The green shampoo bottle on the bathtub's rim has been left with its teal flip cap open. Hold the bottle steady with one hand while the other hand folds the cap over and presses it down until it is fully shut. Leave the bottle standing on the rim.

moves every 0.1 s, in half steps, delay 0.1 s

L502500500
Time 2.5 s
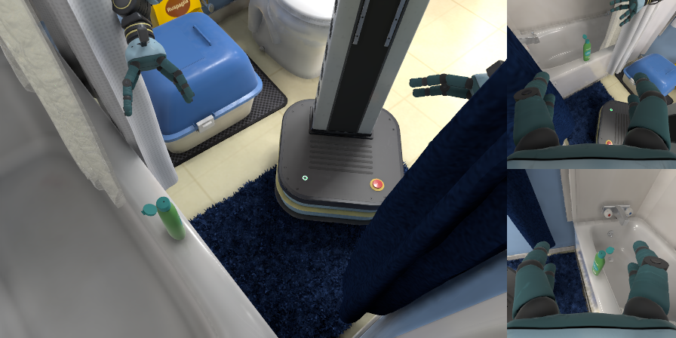C560 R450662384529541414408488463112t519434631i519566631m481566631r481434631e494600458 L579642358413549497492493599112t519566631i519434631m481434631r481566631e664604426

Lt500493503i500504502m500504502r500496502
R502498500 Lt500467509i500512505m500512505r500488505
Lt500440506i500540509m500540509r500460509
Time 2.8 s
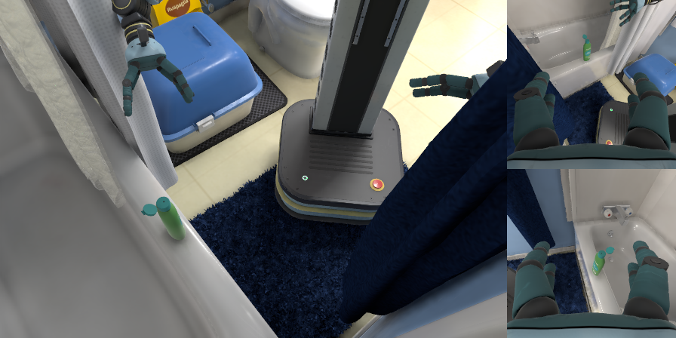C560 R450662384529541414408488463112t519434631i519566631m481566631r481434631e494600458 L579642358413549497492493599112t519565632i519435631m481435631r481565631e664604426

Lt500422492i500547507m500547507r500453507
Lt500428476i500542503m500542503r500458503
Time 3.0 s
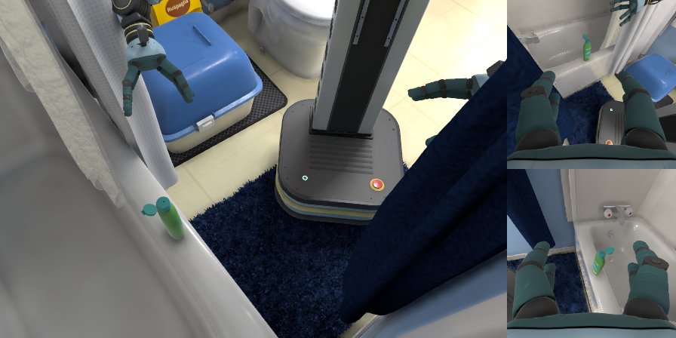C560 R450662384529541414408488463112t519434631i519566631m481566631r481434631e494600458 L580643358413549497492493599071t519535640i519447636m481447636r481553636e664603426

Lt500457480i500527499m500527499r500473499
Lt500481488i500509500m500505500r500495500
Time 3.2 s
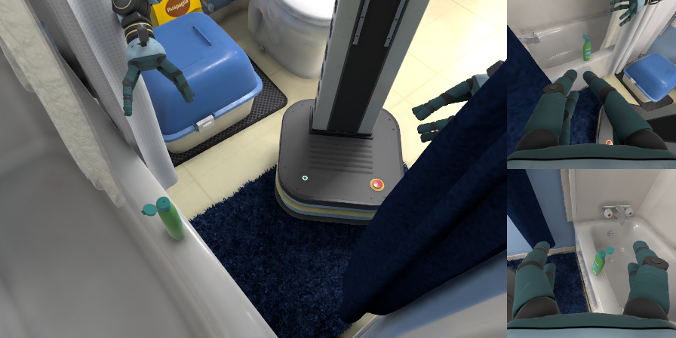C560 R450662384529541414408488463112t519434631i519566631m481566631r481434631e494600458 L580642358413549497492493599000t519485631i519475641m481477640r481523640e664603426

Lt499486489i500516499m500501500r500499500
Lt494496496i500523493m500502495r500498495
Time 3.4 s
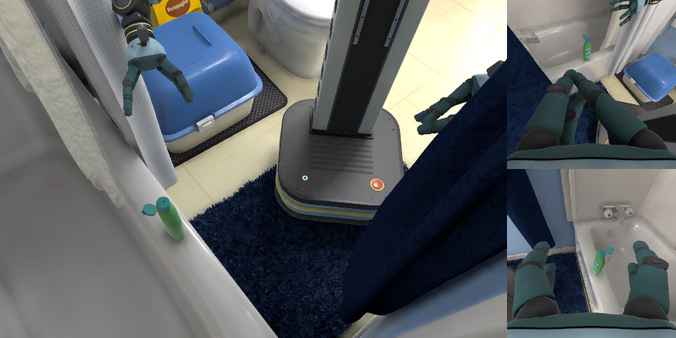C560 R450662384529541414408488463112t519434631i519566631m481566631r481434631e494600458 L580642358413549497492493599000t519480629i519469641m481487640r481513640e664603426

Lt489510501i500519482m500503483r500497483
Lt485518502i500514469m500501470r500499470
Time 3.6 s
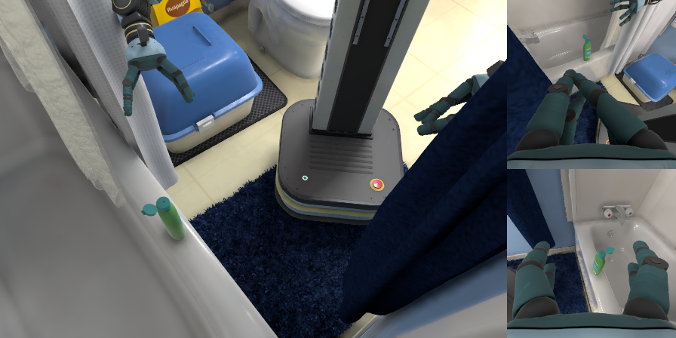C560 R450662384529541414408488463112t519434631i519566631m481566631r481434631e494600458 L580643358413549497492493599000t517481629i519471641m481486639r481514639e664603426

Lt490515501i500510470m500498473r500502473
Li500504481
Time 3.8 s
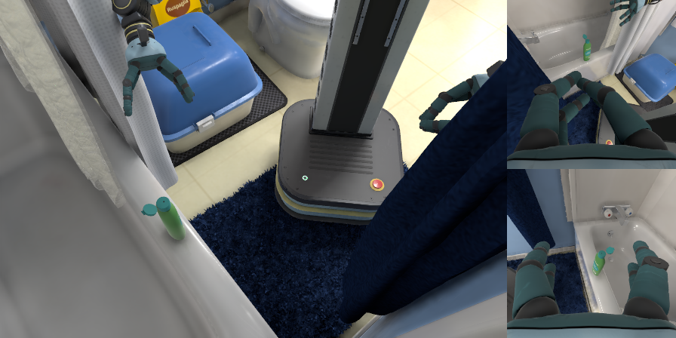C560 R450662384529541414408488463112t519434631i519566631m481566631r481434631e494600458 L580643358413549497492493599000t508489630i519481630m481490626r481510626e664603426

Lt497505500i500501490m500498490r500502490
Lt498501500i500500495
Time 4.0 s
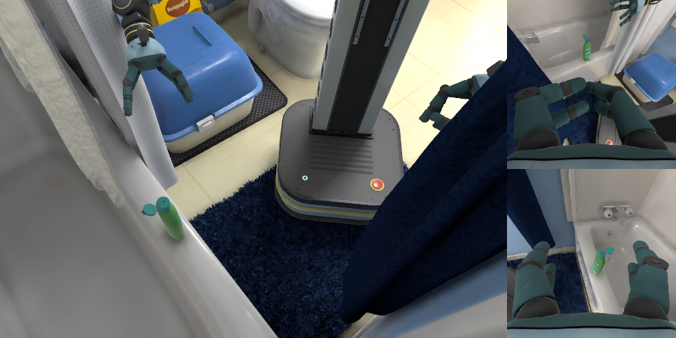C560 R450662384529541414408488463112t519434631i519566631m481566631r481434631e494600458 L580642358413549497492493599000t504498631i519486612m481488611r481512611e664603426

Li500500496m500500497r500500497
Lt499499500i500500497
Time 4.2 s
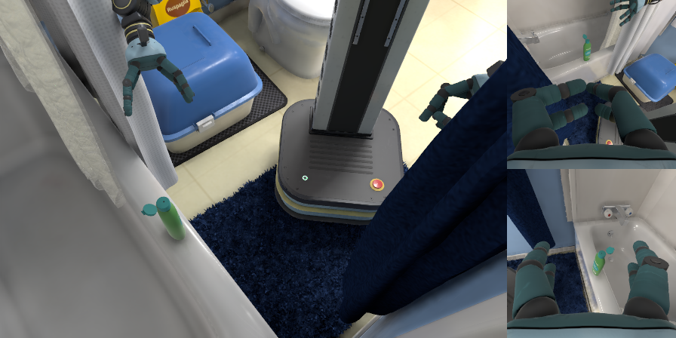C560 R450662384529541414408488463112t519434631i519566631m481566631r481434631e494600458 L580642358413549497492493599000t502500631i519486608m481487607r481513607e664603426

R502500498502502502500t500512500i500488500m500488500r500512500 L496498502494504498500
R504498494508506504500 L488494507484510497500i500501499
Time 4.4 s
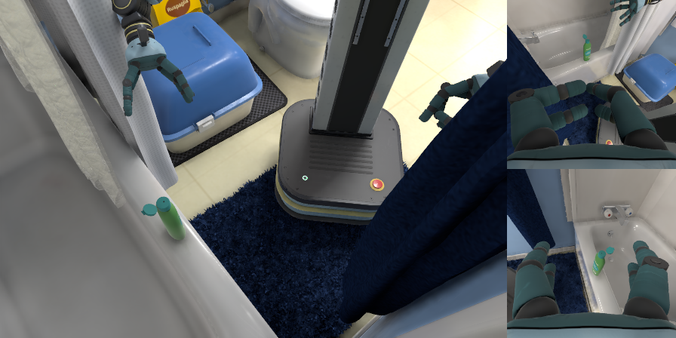C560 R450662384529541414408488463112t519435631i519565631m481565631r481435631e494600458 L580643358413549497492494600000t502499631i519486606m481488606r481512606e664603426

R507496488516514505500t500510500i500490500m500490500r500510500 L477490509468522494500t499501501i500501499
R511490477524522507500t500504500i500492501m500492501r500508501 L465484514449534491500
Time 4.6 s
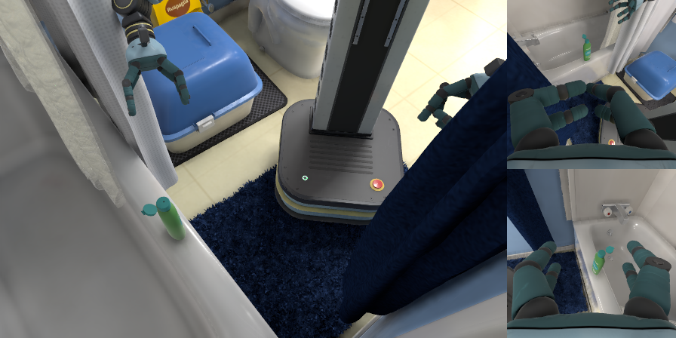C560 R450662384527544414407488465095t519445631i519556632m481556632r481444632e495600459 L578642359413550497495498600000t502499631i519486606m481488606r481512606e664604426

R514486471529530508500t500501500i500498500m500498500r500502500 L455482515435544488500
R516484465529536508500t500507501i500490501m500490501r500510501 L449478515427550486500
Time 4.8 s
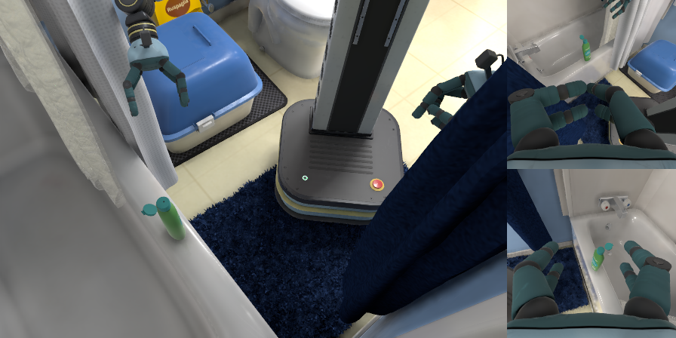C560 R451662382521550416405489469089t519447632i519552632m481552632r481448632e497600462 L575641360415552498505512599000t501500632i519487606m481488606r481512606e664604425

R518482463526540506500t500499499i500502499m500502499r500498499 L447478515425554485500
R520480461522542503500t500507500i500491500m500491500r500509500 L445476513425558487500
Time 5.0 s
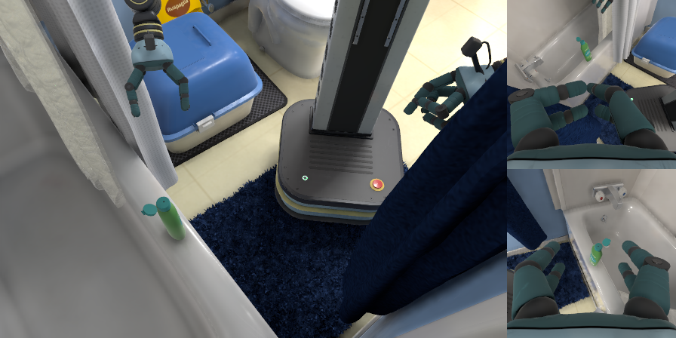C560 R452661379512558419403489478083t519450632i519549632m481549632r481451632e500598465 L571639361417556498519531593000t501500632i519487605m481488606r481512606e664604422

R522478459516544501500t500497499i500504499m500504499r500496499 L445476511427560486500
R524478458508548500500i500504499m500504499r500496499 L445476511427560486500
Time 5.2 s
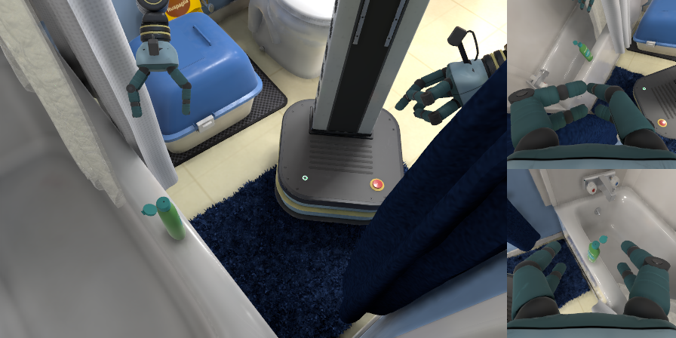C560 R453660376502563423401489488080t519451631i519547632m481547632r481453632e502597468 L567638362419559500534548581000t501500632i519487605m481488606r481512606e664604419

R524478460500548498500 L447478511429562488500
R524480464492548498500 L447478511429564488500
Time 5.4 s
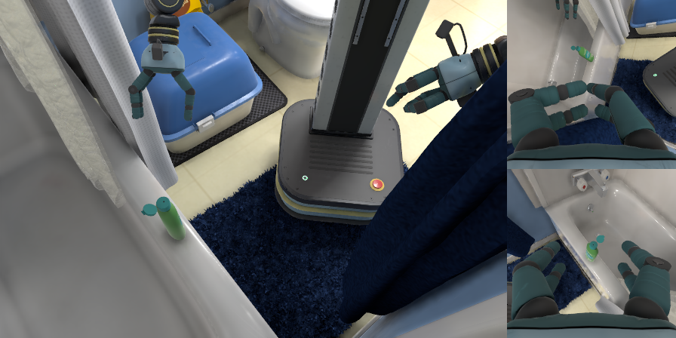C560 R455659373492565425401489501087t519448631i519551631m481551631r481449631e505597469 L562636363422563501549560563000t501500632i519487605m481488606r481512606e663605414

R522482469484546501500 L447476511431566488500
R522484473478544503500 L445476511433566488500
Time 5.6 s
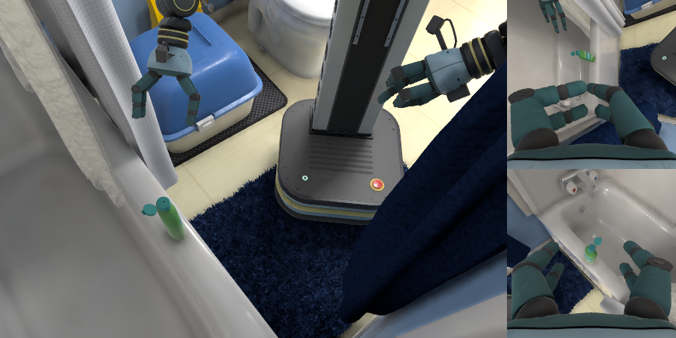C560 R456657370483564425401490514089t519447631i519552631m481552631r481448631e511599468 L558635363425566502560568541000t501500632i519487605m481488606r481512606e661605409

R523486477472542506500 L445476511435568490500
R521488479468540506500 L445478511437570490500e454496433
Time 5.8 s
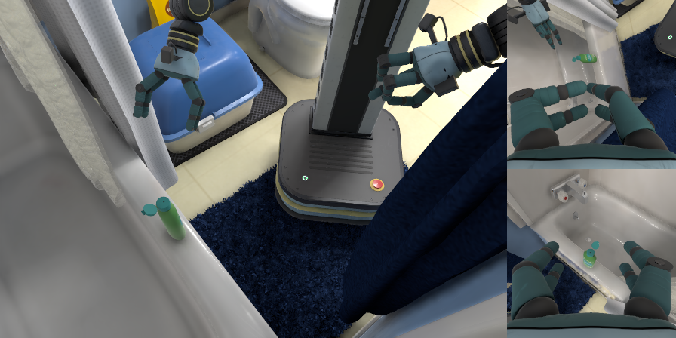C560 R458656368473559424404490526089t519447631i519553631m481553631r481447631e519601465 L554633364428569503568571517000t501500632i519487605m481488606r481512606e659605404

R521488483467536510500 L444478507437570490500
R519490485465534512500 L444478505439572490500
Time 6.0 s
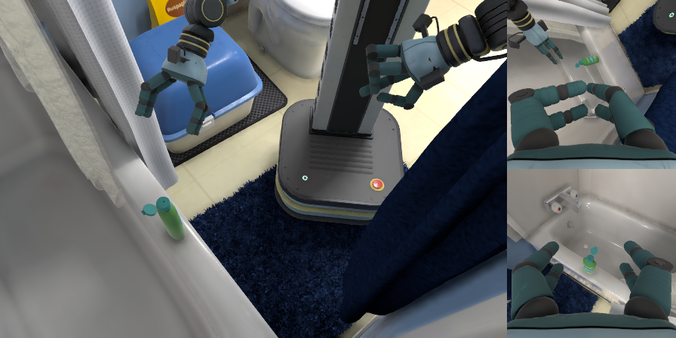C560 R459655366464552422407492537089t519447631i519553631m481553631r481447631e526601463 L549631365430572504571570491000t501500632i519487605m481488606r481512606e655605398

R517492487465532514500 L442476502441572492500
R515494491463530514500 L442476500441574492500
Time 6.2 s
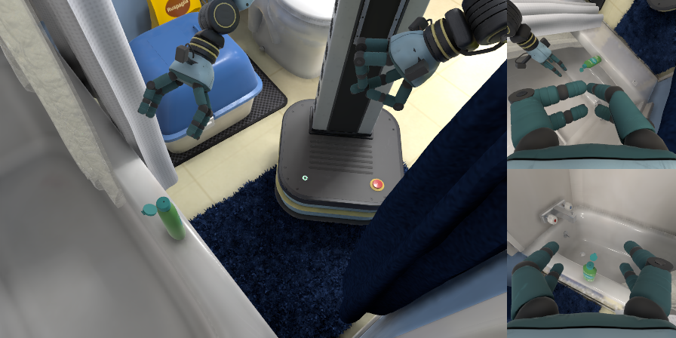C560 R460654365456543421411493546089t519447631i519553631m481553631r481447631e530601462 L545630365434575505569564466000t501500632i519487605m481488606r481512606e651604393

R514496493463528516500 L442476500443576491500
R514496497463526518500 L442476500445578493500
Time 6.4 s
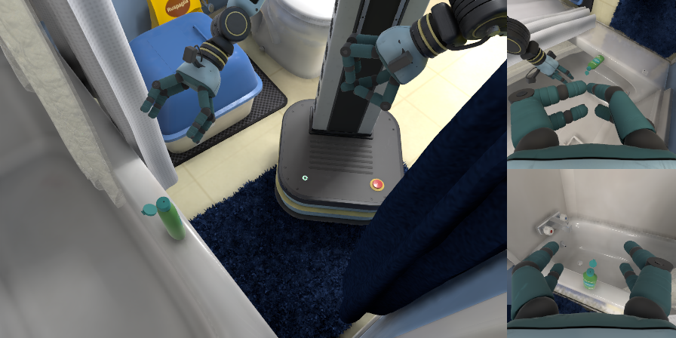C560 R461653364448533421416494554089t519447631i519553631m481553631r481447631e527600464 L540628365437577506562555444000t501500632i519487605m481488606r481512606e647603386

R514496497463524520500 L444478499447578493500
R514492497463522522500 L446478497449578493500
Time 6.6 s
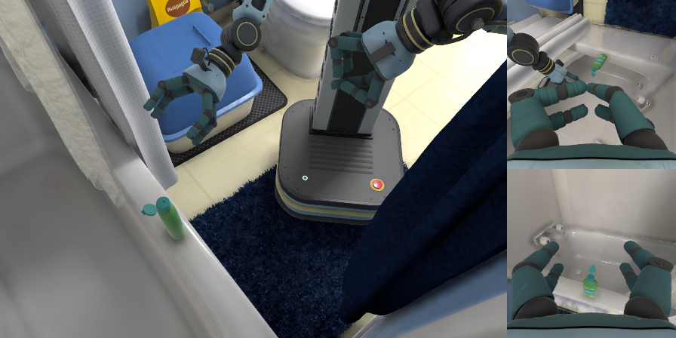C560 R462653363441523423420496560089t519447631i519553631m481553631r481447631e522600466 L535626365440580508549544424000t501500632i519487605m481488606r481512606e642600380

R514492497467520522500 L454480499456568495500
R512492497473514518500 L464484498466552496500
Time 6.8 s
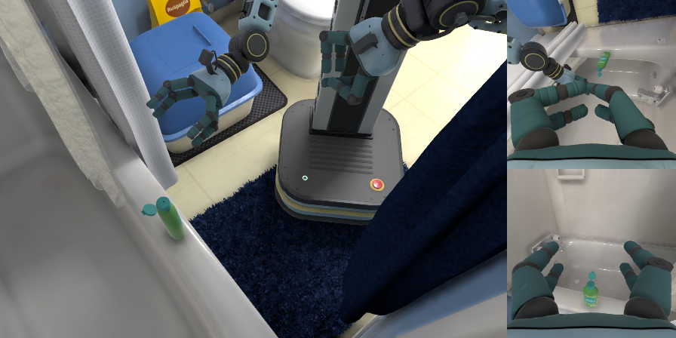C560 R463652363435512425424498565089t519447631i519553631m481553631r481447631e518601465 L531625364444582509532531411000t501500632i519487605m481488606r481512606e637597375

R510494499483508513500 L478488501478534497500
R506496500490504507500
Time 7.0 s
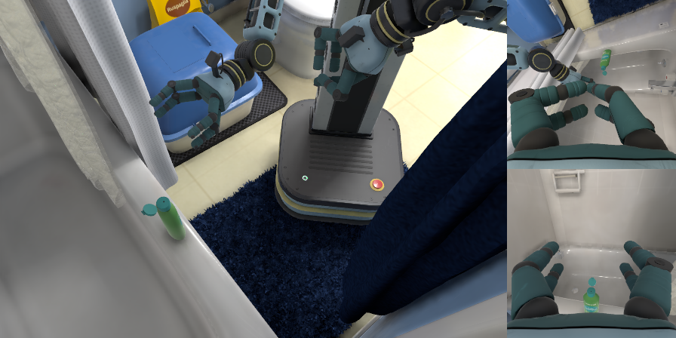C560 R464652363432503427427499568089t519447631i519553631m481553631r481447631e518603462 L528624364446584509519522404000t501500632i519487605m481488606r481512606e632594371

L496496502496508500500
L500498502
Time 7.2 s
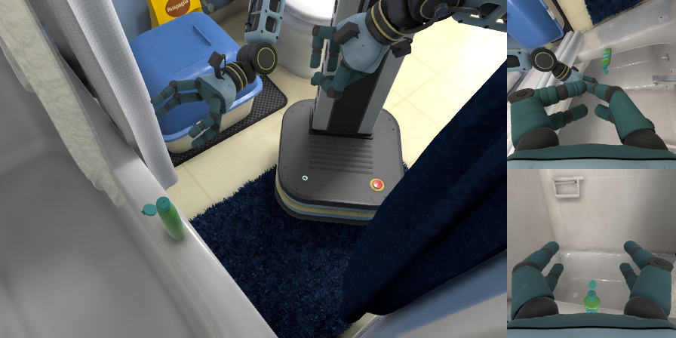C560 R464652363431500428428500569089t519447631i519553631m481553631r481447631e517603461 L527623364447585509515519403000t501500632i519487605m481488606r481512606e631592370

hold
hold
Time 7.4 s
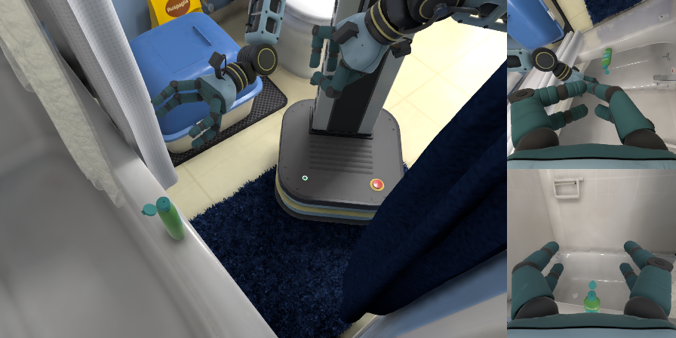C560 R464651363431500428428500569089t519447631i519553631m481553631r481447631e517604460 L527623364447584509514519403000t501500632i519487605m481488606r481512606e630592369

hold
hold
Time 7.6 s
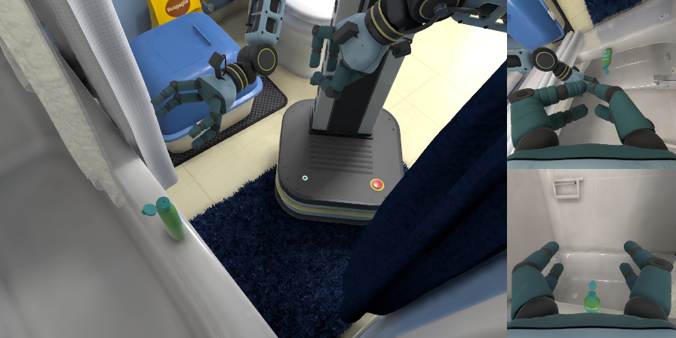C560 R464652363431500428428500569089t519447631i519553631m481553631r481447631e517604460 L527623364447584509514519403000t501500632i519487605m481488606r481512606e630592369

L504498502
R502498504 L504498504
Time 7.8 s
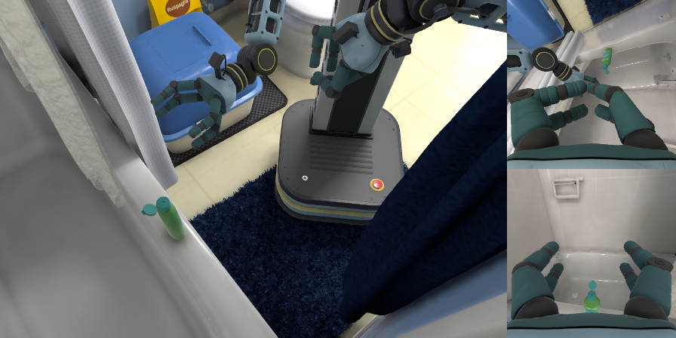C560 R464652363431500428428500569089t519447631i519553631m481553631r481447631e517604460 L527623364447584509514519403000t501500632i519487605m481488606r481512606e630592369

hold
hold
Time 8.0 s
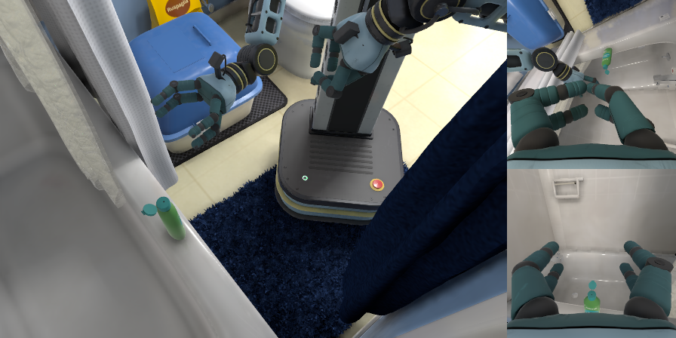C560 R464651363431500428428500569089t519447631i519553631m481553631r481447631e517603460 L527623364447584509514520403000t501500632i519487605m481488606r481512606e631592369

R500498502
hold
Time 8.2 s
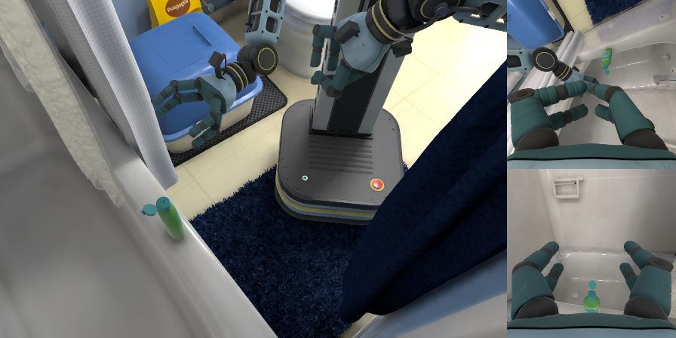C560 R464651363431500428428500569089t519447631i519553631m481553631r481447631e517603461 L527623364447584509514520403000t501500632i519487605m481488606r481512606e631592369

hold
hold
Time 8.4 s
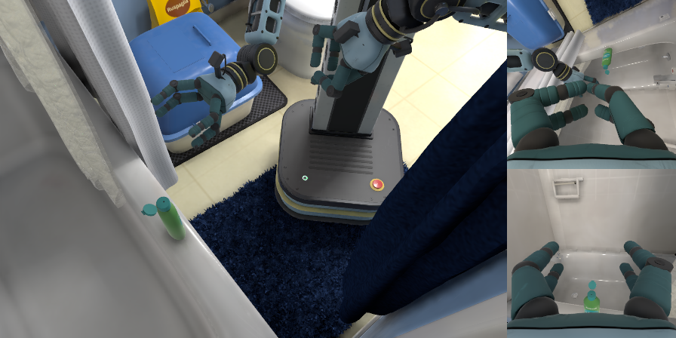C560 R464651363431500428428500569089t519447631i519553631m481553631r481447631e517603461 L527623364447584509514520403000t501500632i519487605m481488606r481512606e631592369

hold
hold
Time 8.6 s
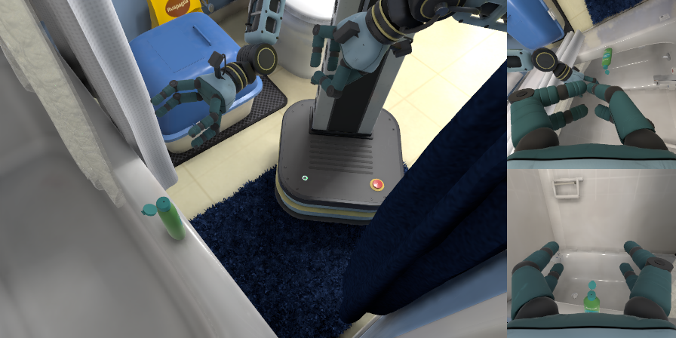C560 R464651363431500428428500569089t519447631i519553631m481553631r481447631e517603461 L527623364447584509514520403000t501500632i519487605m481488606r481512606e631592369

hold
hold
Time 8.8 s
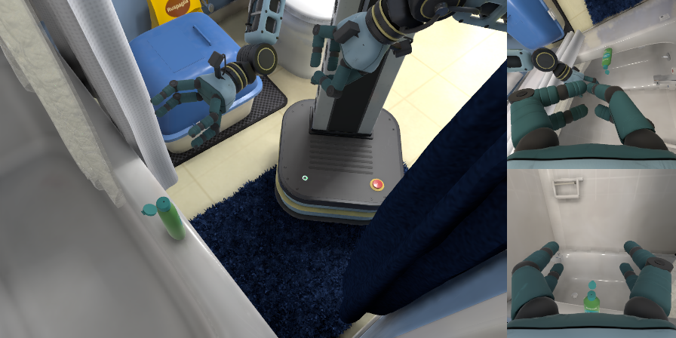C560 R464651363431500428428500569089t519447631i519553631m481553631r481447631e517603461 L527623364447584509514520403000t501500632i519487605m481488606r481512606e631592369

hold
hold
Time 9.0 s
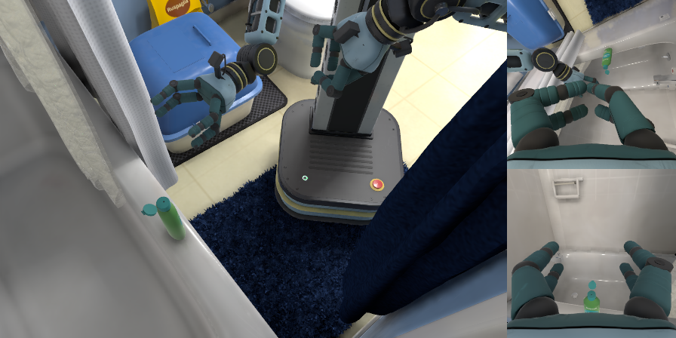C560 R464651363431500428428500569089t519447631i519553631m481553631r481447631e517603461 L527623364447584509514520403000t501500632i519487605m481488606r481512606e631592369

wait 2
L502500502
R502506502e504508498 L502506502e498510502
R502516502e504518498 L502516502e498520502
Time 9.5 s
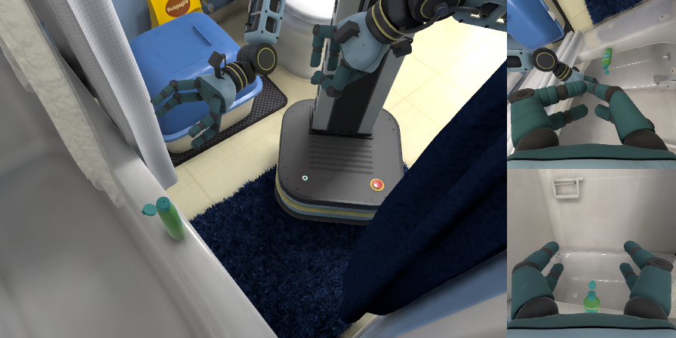C560 R464651363431500428428500569089t519447631i519553631m481553631r481447631e517603461 L527623364447584509514520403000t501500632i519487605m481488606r481512606e631592369

R502528502e504532500 L502528502e498532502
R502538500e502544500 L502540500e500542500
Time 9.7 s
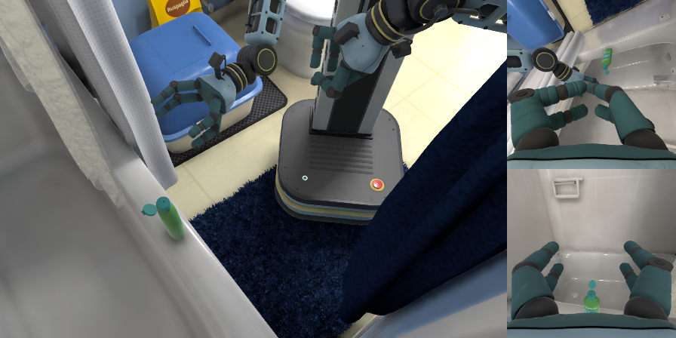C560 R464652363431500428428500569089t519447631i519553631m481553631r481447631e517604460 L527624364447584509514520403000t501500632i519487605m481488606r481512606e631593370

R502550500e500552498 L502552500e500552500
R502562502e498558494 L502562502e500558502
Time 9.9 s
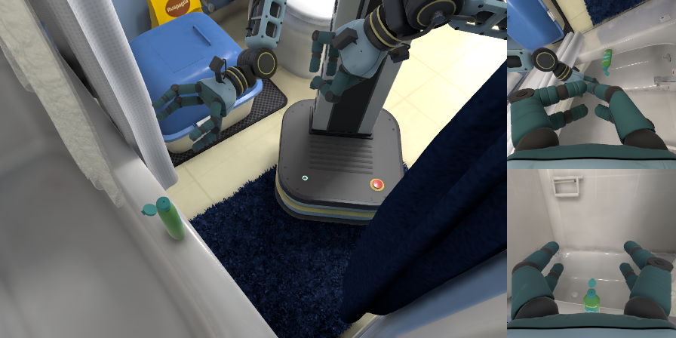C560 R464655363431500428428500569089t519447631i519553631m481553631r481447631e518607460 L527627364447584509514520403000t501500632i519487605m481488606r481512606e631596370

R502568502e496560492 L502566502e500560504
R502564502e498558494 L502564502e500558502
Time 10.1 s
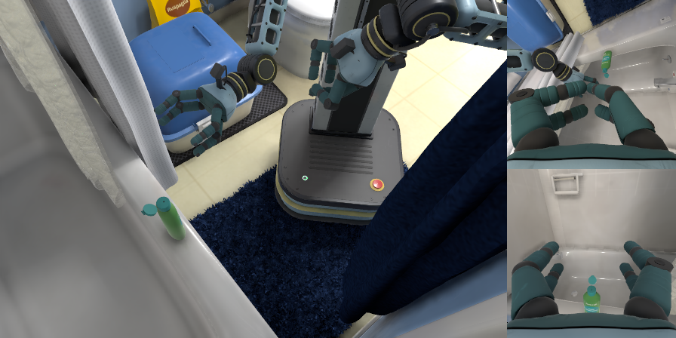C560 R464660363431500428428500569089t519447631i519553631m481553631r481447631e518612460 L527632364447584509514520403000t501500632i519487605m481488606r481512606e631601370

R502560502e498558496 L500558502e500556500
R500556502e500556498 L500556502e500556500
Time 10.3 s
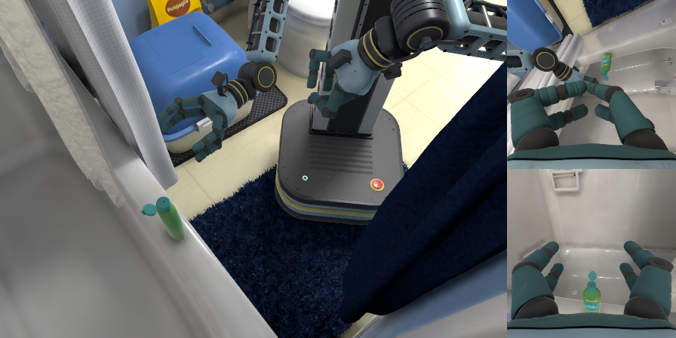C560 R464665363431500428428500569089t519447631i519553631m481553631r481447631e517616460 L527637364447584509514520403000t501500632i519487605m481488606r481512606e631605370

R500552502e500556500 L502554502e500556500
R500550502e500556502 L502552502e500556500
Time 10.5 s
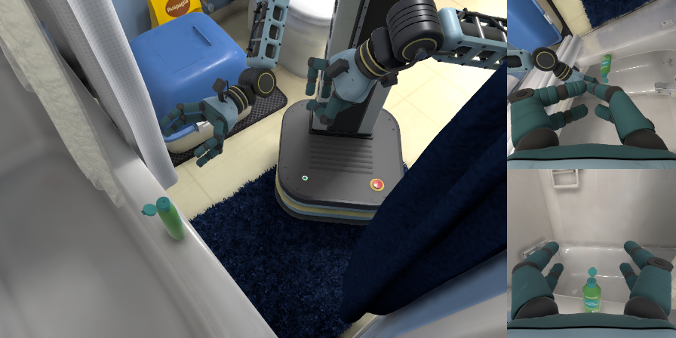C560 R464670363431500428428500569089t519447631i519553631m481553631r481447631e517621459 L527642364447584509514520403000t501500632i519487605m481488606r481512606e631610370

R502552502e500556500 L502554502e500556500
R502552502e500556500 L502554502e500556498
